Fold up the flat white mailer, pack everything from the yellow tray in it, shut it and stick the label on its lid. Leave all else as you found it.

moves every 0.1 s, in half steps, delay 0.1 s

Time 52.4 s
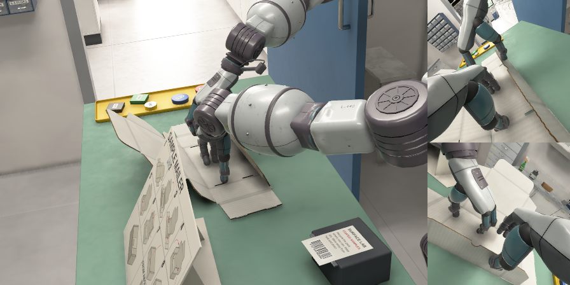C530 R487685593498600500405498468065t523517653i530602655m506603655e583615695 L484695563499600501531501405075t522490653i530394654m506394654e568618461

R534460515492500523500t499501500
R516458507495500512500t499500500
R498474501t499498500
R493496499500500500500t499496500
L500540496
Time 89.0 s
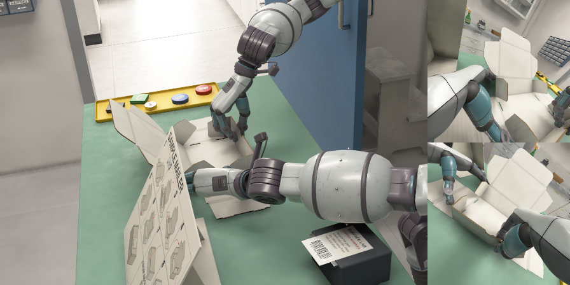C530 R498691593518598506407519469000t522548653i529567654m505566654e564637702 L482694545493556583600500509119t522530642i530354643m506353644e616647456

L542494513503498501500
L539494517504500502500
L538496518504500500500
L537498516504500500500
L529500515504496500500i501503501
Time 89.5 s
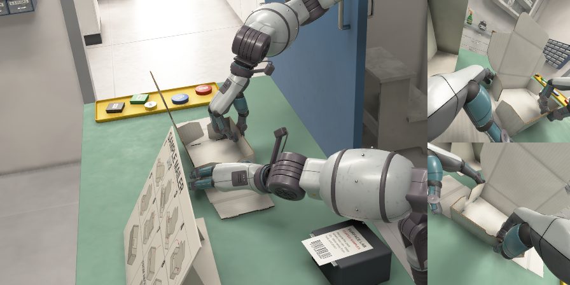C530 R498691593519598506407521469000t522548653i529566654m505566654e564637702 L493693549491553584599500510119t522530642i529352642m506353644e623648452

L516500516503488501500
L506500519503484501500
L500500521503482501500i500503502
L499500519503482501500
L499500519503480501500
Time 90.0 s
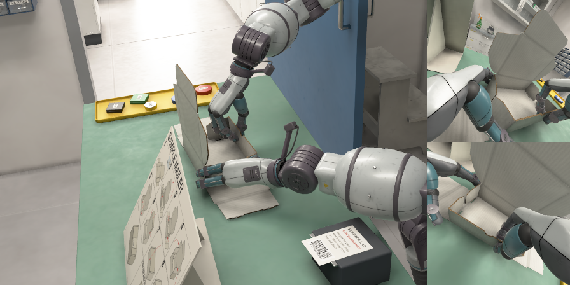C530 R498691593519598507407521469000t521548653i529566654m505566654e564637702 L494692553479551583597500525119t522530642i529353643m505353644e632660460

Rt501520493i501490496m501492496 L499502514503484501500
Lt500498501i501502501
Lt500495504i501502501
Lt500491506i501501501
Lt500490506
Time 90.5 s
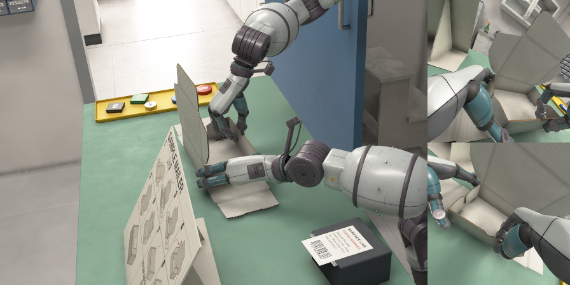C530 R498691593519598507407521469000t521548653i530566654m506566654e564637702 L494692554472550582595500532119t522526645i529352642m505353644e637667467

hold
hold
Lt500503498i500506503m500503501
Lt500500498i500511505m500505502
Lt500491501i500515506m500507502
Lt500489502i501514505m500506501
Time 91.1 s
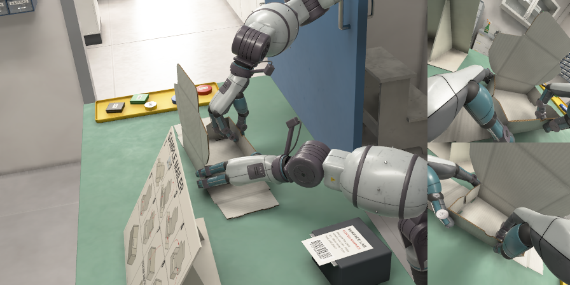C530 R498691594519598507407521469000t521547653i530566654m506566654e564637702 L493692554472550582595500532119t521520647i529356644m505355645e637667467

Lt500489503i501513505m500507502
hold
hold
L500502504
Rt502521492i499491496 L498502504
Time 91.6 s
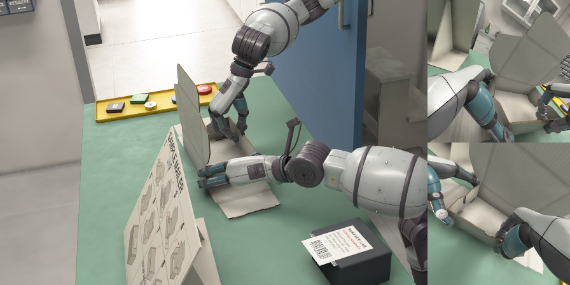C530 R498691594519598507407521469000t521547653i530566654m506566654e564637702 L493692554472550582594500533119t522518647i529358645m505358646e637668467

L495502503t500489503
L494504501
hold
hold
hold
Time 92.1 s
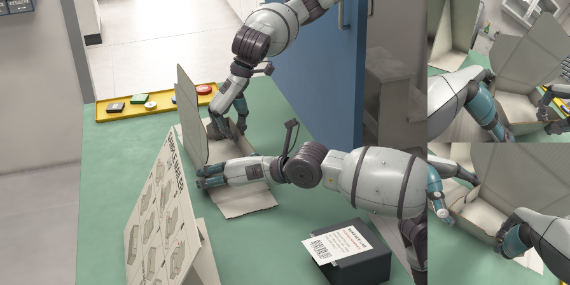C530 R498691593519598507407520469000t521548653i530566654m506566654e564637702 L492692554472550582595500532119t522519647i529359646m506358646e636667467

L499502503
hold
Lt500487503i499509504m500503501
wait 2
Rt501510497i500495498m500495498
Rt500499500i500499500m500499500
Ri500501500m500501500
R499500498
Rt500501500i500501500m500502500
Rt500500499i500502500
Rt501496499i500505500m500505500
Rt501492500i500510501m500510500
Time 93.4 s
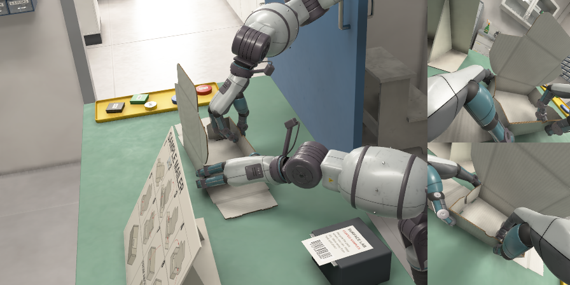C530 R498691593519598507407521469004t521544653i530569654m505568655e563637702 L492692554472550582595500532119t522519647i529359646m506358646e636667467

Rt501489500i500512501m500512500
Rt500489500i500513500m500512500 Lt500485504i500512505m500506502
Rt500492500i500510500m500510500
Ri500505500
Rt500498500
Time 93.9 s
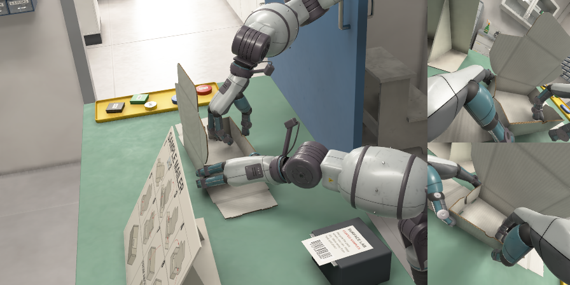C530 R498691593519598507407520469035t522530653i530586654m505585654e563637702 L492692554472550582595500532119t522519647i530359646m506359647e636667467

hold
hold
hold
R500482500
R500448500
R498426501499498503500
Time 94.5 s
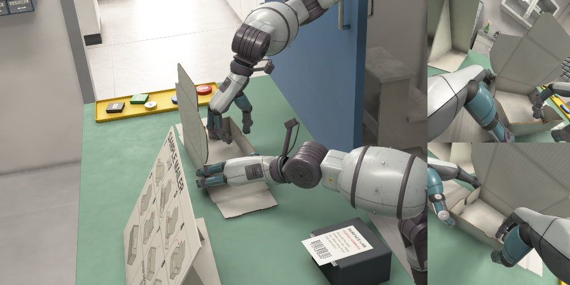C530 R498686593519598506407520469037t522529653i530586654m505587654e563636702 L492692554472550582595500532119t522519647i530359646m506359647e636667466

R494424501495494507500 Lt501484505i499510504m499504501
R489438501490490515500e502468529
R486458503487486521500
R484474504486484524500
R484482504484484525500
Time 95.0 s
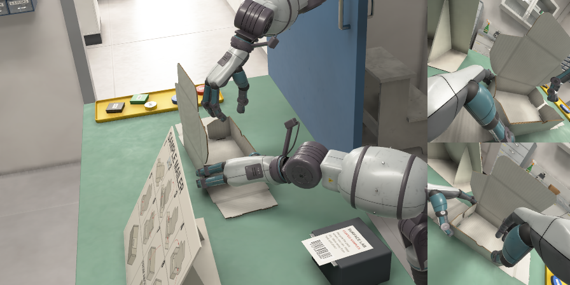C530 R495672593504600499409503458037t522529653i530586654m505587654e564628709 L492692554472550582595500532119t523519648i530359646m506359647e635667466

R485482502484486525500
R484484504484486525500
R483484503483484526500
R484486504483484526500
R484486504484484525500
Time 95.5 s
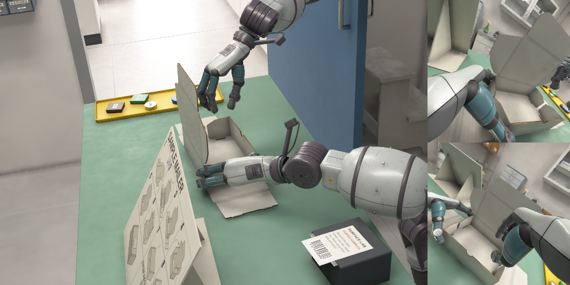C530 R489667593481597484419475447037t522529653i530586654m505587654e573624719 L492692554472550582595500532119t523519648i530359646m506359647e635667466

R482486505485484527500
R481486504484484528500 Lt500483504
R481486504483484526500
R472490500488488519500
R451496491493494508500
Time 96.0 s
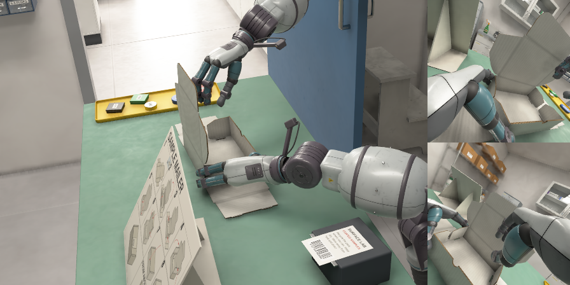C530 R483662593464587468435451442037t522529653i530586654m505587654e579622724 L493692554472550582595500532119t522519648i530359646m506359647e635667466

R439500482
R434500477
R450502485
R475500493
R506498510 Lt497483504i499510504m500504501
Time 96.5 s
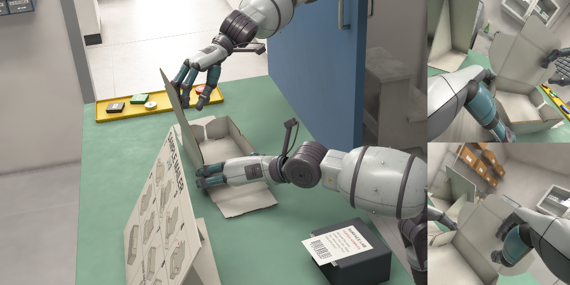C530 R470662589464587466436451442036t522529653i530586654m506586654e571624718 L492692554472550582595500532119t525519648i530359646m506359647e635667467

R529500534e529476534
R543502552e541462548
R545500555e545456551
R537502541500500500500e535464538
R517502518
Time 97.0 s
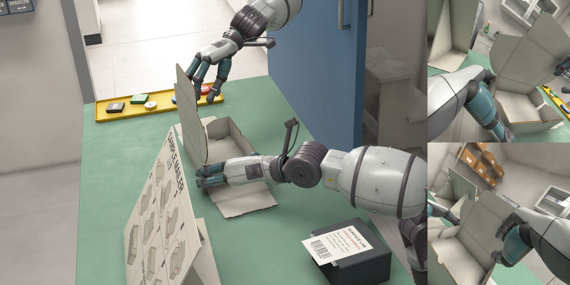C530 R480662601463586466436450442037t522529653i530586654m505587654e580616728 L492692554472550582595500532119t522519648i529358646m506358647e636666467

R504502502
hold
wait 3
R498502501
hold
R499502503
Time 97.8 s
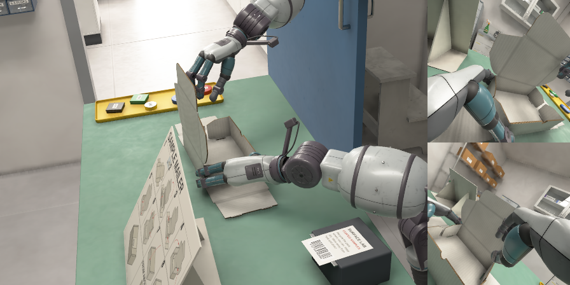C530 R480662601463587467436450442037t522529653i530586654m505587654e581615729 L492692554472550582595500532119t522519648i530358646m506358647e636666467

hold
R498500501
R497500495
R497500474
R496500452
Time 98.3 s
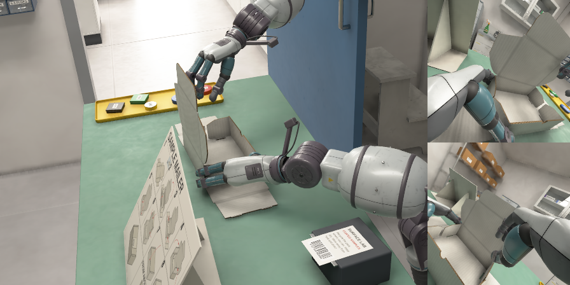C530 R480662600463587467436450442037t522529653i530586654m505587654e580617727 L492692554472550582595500532119t522519648i530358646m506358647e635666467

R491500443 Lt499482505
R485500444500502500500
R472500451
R461498460
R451500466
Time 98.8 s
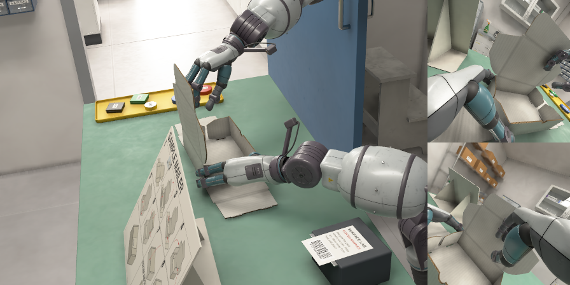C530 R475662586463587467435450442037t522529653i530586654m505586654e572628716 L492692554473550582595500532119t522519648i530358646m506358647e635666466

R453500469
R470500480 L500504500500500500500
R493500499m501503501
R522500538
R542500578
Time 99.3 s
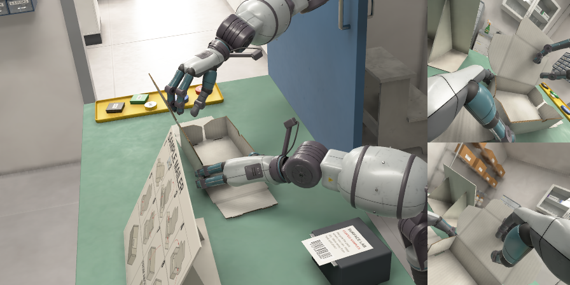C530 R468662582463587467435450442037t522529653i530586654m506586654e569628714 L492692554472550582595500533119t524518648i529358646m506358647e636667467

R552500595 Lt496483504i500511504
R549502590m499501500
R531502554m499500500
R510502517
R500502500m500499499
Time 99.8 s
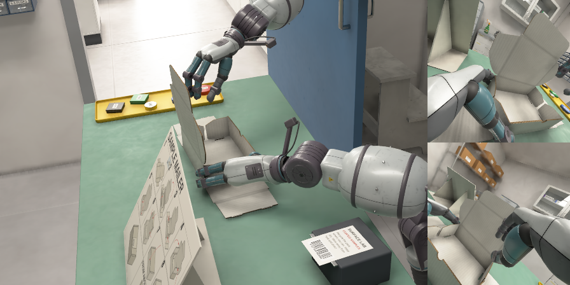C530 R479662602462586466435450443038t522529653i530586654m506588655e581616728 L493692554472550582595500532119t522518648i530358646m506358647e636667467

hold
Rm500499500
R499500503502498499500
R497504515505490497500
R495506528509482492500e479430516
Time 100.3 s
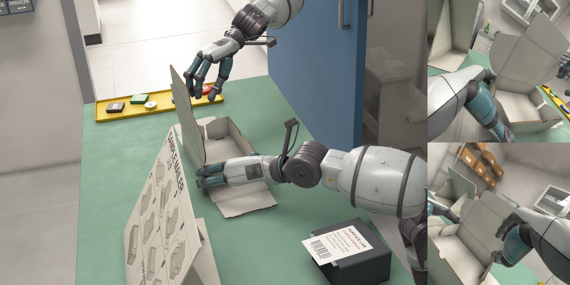C530 R479662602464587467436451441037t522529653i530586654m506587654e580612729 L492692554472550582595500532119t522518648i530358646m506358647e636666467

R492506534511480491500e480430514
R492506534511480491500e483440510
R492504534511482491500
R492506534510482490500 Lt499482504i499510504
R489504538510480490500e495490498
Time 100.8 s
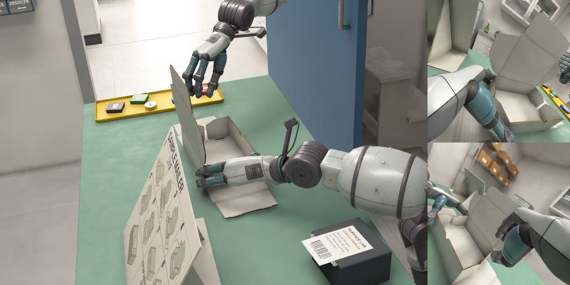C530 R478664612475593471444462426037t522529653i530586654m506587654e575598732 L492692554472550582595500532119t522518648i530358646m507358647e636667467

R490508543513474490500e498508497
R493514548513468490500
R490518556508466491500
R490524559503464494500 L499500498501500497500
R492532560498462497500 L496496498502500492500
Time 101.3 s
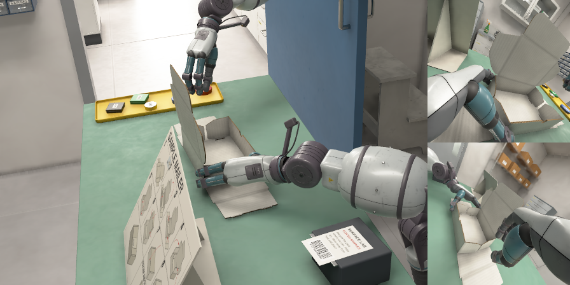C530 R476667625490596475464473411037t522529653i530586654m506587654e574601730 L492692554472550582595500532119t522518648i530358646m506358647e635667467

R494536559496462500500 L492494498504500486500
R494538559494464501500 L492492498505500484500e476480486
R493540557491464500500 L492492498505500484500
R495542551489464497500 L492492498503500485500
R497544543485466497500 L492494498504500486500
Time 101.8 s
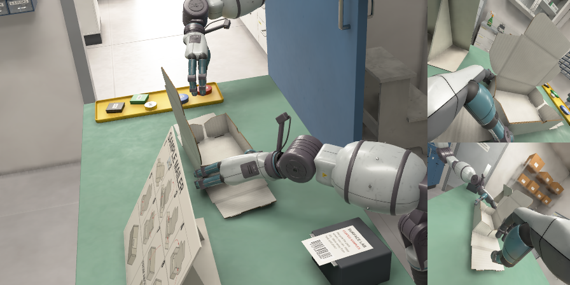C530 R475676640498594466497466406037t522529653i530586654m506587654e571612724 L491690554478550584594488532119t521518648i530358646m507358647e630663464

R498548529479472496500 L492492498506500485500
R499552519475476493500e465556442 L494492497505500484500t501483504
R500554512474476494500 L492492498505500484500
R503552501474478494500 L494494497505502488500
R509550483477480492500
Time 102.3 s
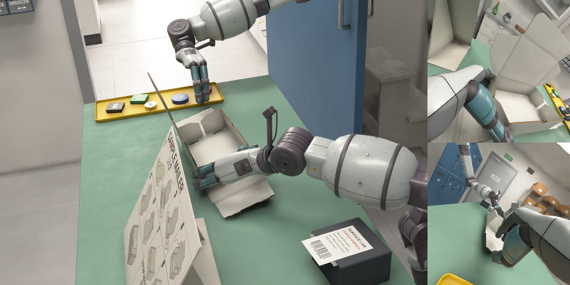C530 R475688646511583446518445419037t522529653i530586654m506587654e562628708 L489687553485548586591474531119t521518648i530358646m506358647e625659463

R512536468483484494500 L500500500499500498500
R516518459 L500500500
R516506459
R516502459
R511494462502500499500e505496509 L503504501499500503500
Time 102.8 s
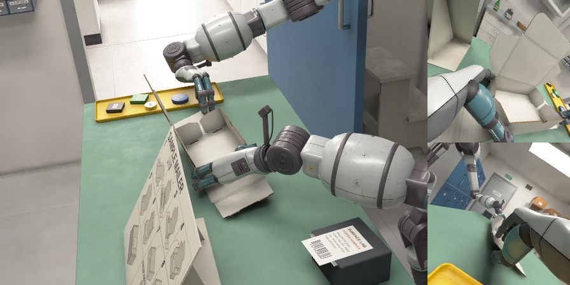C530 R478693637519577438523436427037t522529653i530586654m506587654e561634701 L489687553485549586591473531119t522518648i530358646m506358647e625659463

R501474469505500502500 L504508502498500508500t502483504i499510504
R490454474506500503500 L506512503494500515500
R485440469 L509514504494500517500
R484436459502500499500 L511514503495500516500
R485438449504500500500 L510514506495500516500t498482504
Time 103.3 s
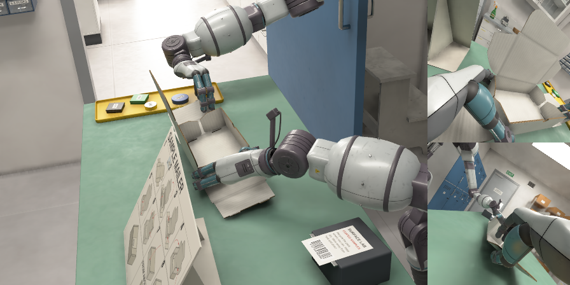C530 R477683628518579441524439425038t522529653i530586654m506587654e559629703 L490689553480550584594485532119t524518648i529357645m506358647e630663464

R490444441508500502500 L510516506495500519500
R497454437512500505500t499501500e486478503 L510516506495502519500
R503462436512500505500e487478501 L507510505496502514500t499483504i499513505m500502500
R506472437512500505500t499502500e487484498 L505506504
R509480440512500505500
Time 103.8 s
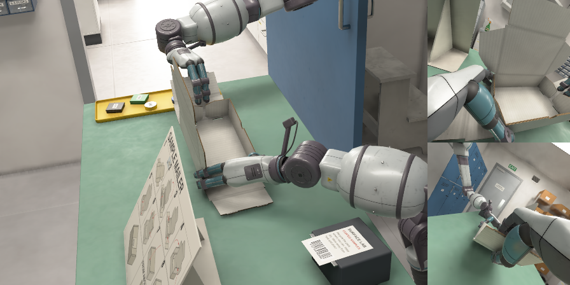C530 R475670612516585450525447419039t521527653i530586654m506587654e555624703 L492692554472550582595499532119t524517648i529354644m506361647e635666466

R513490446511500503500t500504500 Lt497485504i501515507m500504502
R511492459t500505500
R506498478501500502500m500501500
R502500495t500506499
Ri500501500
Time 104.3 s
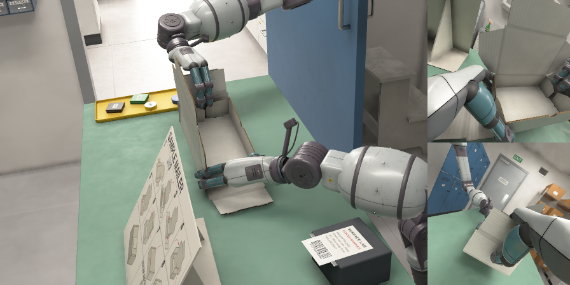C530 R478668602514589456527454415040t521526654i530586654m506587654e554624702 L492692554473549582595498532119t523516649i529356645m506365649e635666466

Rt500507499
Lt496485503m501500500
hold
R494502510497500499500t500507498 L498502505494502501500
R484506532494500497500t500508498 L498500505486502499500
R473514554491500496500 L498498505480502497500
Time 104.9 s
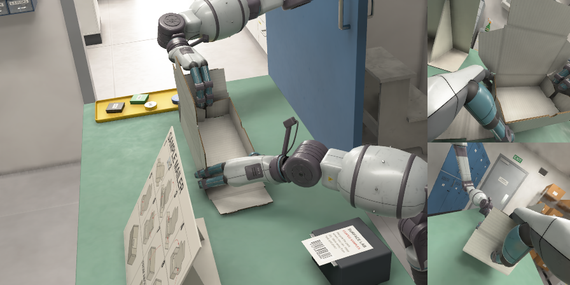C530 R476668605514588454526452416036t522531653i530587654m506587654e554624702 L492692554473553580595499532119t523516649i530356645m506365649e635667467

R467524572488500495500e499506494 L500498504476502495500
R464530582486500496500t499502500e496506489 L499500503476502495500
R462532588486500496500t499500500e490508478 L499500503476500495500
R471516579494502497500t499499501e493498492 L498500501476500495500
R490482559507506501500t500496501 L498500501476502495500
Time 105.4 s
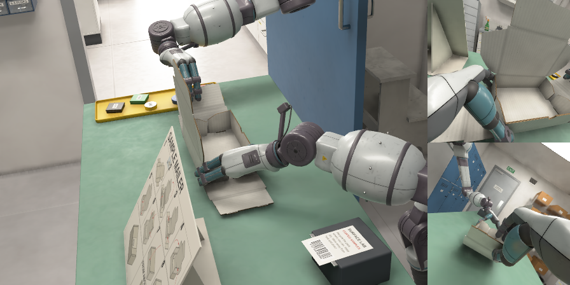C530 R468674625517581445524442422033t521533652i530587654m506587654e553626699 L492692554477570568595500533119t522517649i530356646m506365649e630666468

R507460537518512504500t500496501 L500498500482502496500
R516458516521520504500t501497500
R522474499519524501500
R520480491515526503500
R518482487513526502500
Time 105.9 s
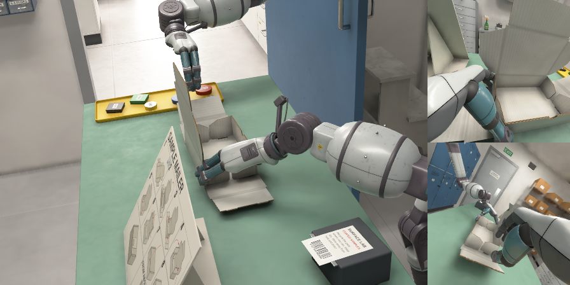C530 R471666629506590457510457410038t521529653i530587654m506587654e562616715 L493692554479575563595500532119t521517649i530356646m507365649e628665468

R518484487513526502500
R519484485514528501500
R519484485514528501500
R516488488510522501500
R507494496
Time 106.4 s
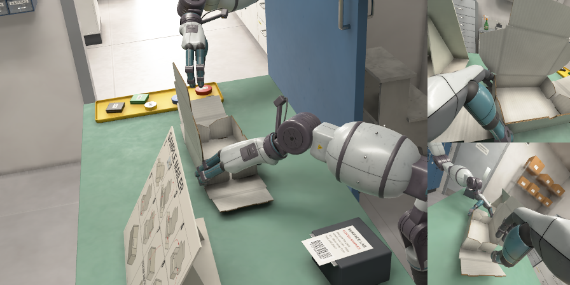C530 R476662626497595470488469406038t522529653i530587654m506587654e570605726 L493692554479575563595500532119t521517649i530356646m507365649e628665468

hold
hold
Lt499484503i498513504m499501500
R507502492503506498500t500503500i500498500m500497500
R520506479510520497500t500505500i500496500m500495500
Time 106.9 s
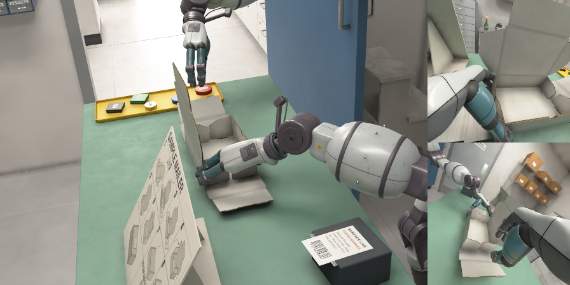C530 R476662625496595470485470406036t522530653i530587654m506586654e571605726 L492692554479575563595500532119t521517648i529357646m506365649e628665468

R528508468513530495500i500496500m500495500
R532510463515532494500t500504500i500496500
R534510462515532494500t500501500i500499500m500499500
R532510463513534495500t501510498i500494499m500497499e502476508
R531510466513534495500t500501500i500498500m500499500e496484500
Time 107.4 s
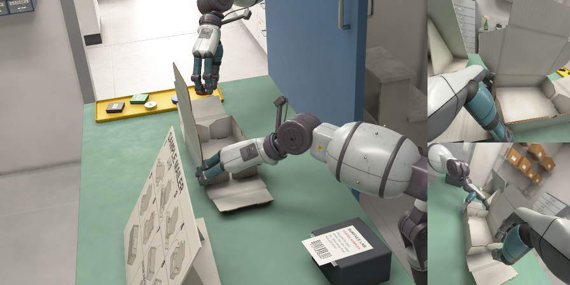C530 R484665616495599485457485411024t522537653i530581654m506581654e572598729 L492692554479575563595500532119t521517648i529357645m506365649e628665468

R531510466513532495500t500506498i500496499m500498499
R530512464512532493500t499496501i500502501m500501501
R526514465512534493500
R520516466511534491500
R518518467508534491500
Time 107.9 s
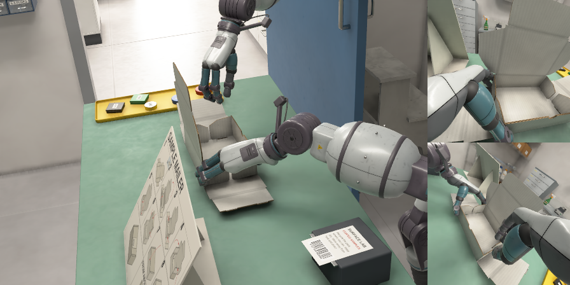C530 R492668608500600498431498428024t521536653i530581655m506581655e568602726 L492692554479575563595500532119t521516648i529357645m506365649e628665468

R516520468508534491500
R514520469508534491500
R514522469508534491500
R513522470508534491500
R513526470506536490500 Lt500485503i499513505
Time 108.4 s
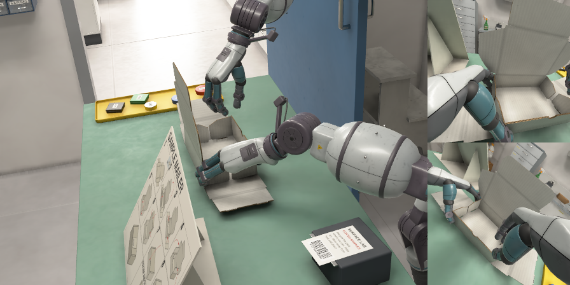C530 R496674600509600503412509454025t521536653i530581655m506581655e562613716 L492692554479575563595500532119t521516648i529357645m506365649e628665468

R513530470506536490500e472538454
R513544474507530492500
R509566483506518494500
R507570492504510495500
R505550497
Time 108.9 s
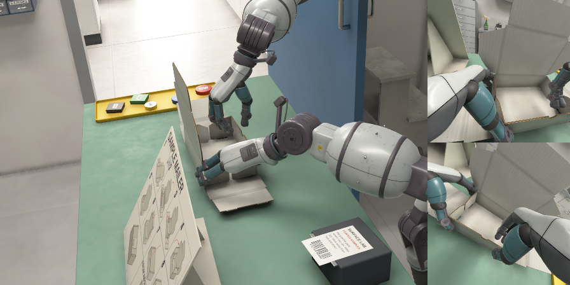C530 R499688594517598504405518476025t521536653i530581655m506581655e558623706 L492692554479575563595500532119t522516648i529357645m506365649e628665468

R502524499
R500510500
hold
hold
Rt500503500i500496500m500496500 Lm501502501
Rt500505500i500494500m500494500
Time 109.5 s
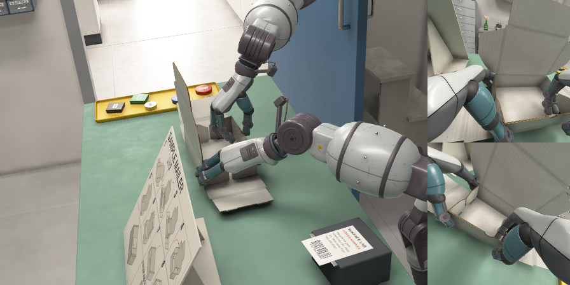C530 R499691594517598504404518476025t521536653i530581655m506581655e558625706 L492692554479575563595500532119t522516648i529357645m506365649e628665468

Ri500494500m500494500
Rt500504500i500494500m500494500
Rt500504500i500494500m500494500
Rt500504500i500493499m500494499
Rt500504500i500493499m500494499
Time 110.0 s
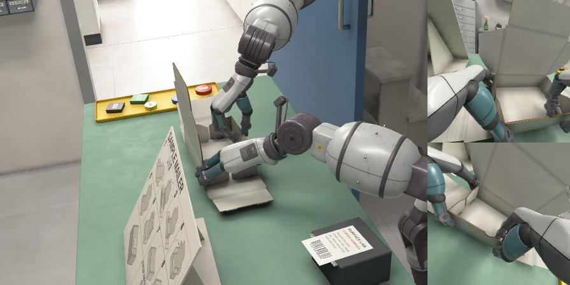C530 R499691594517598504404518476008t522543653i530571655m506571655e558625706 L492692554479575563595500532119t522516648i529357645m506365649e628665468

Rt500504500i500495500m500495500
Rt500504500i500501500m501500500
Rt500504499i500497499m500499499
Rt501514495i499490496m500495497
Rt503524490i499483493m500491496
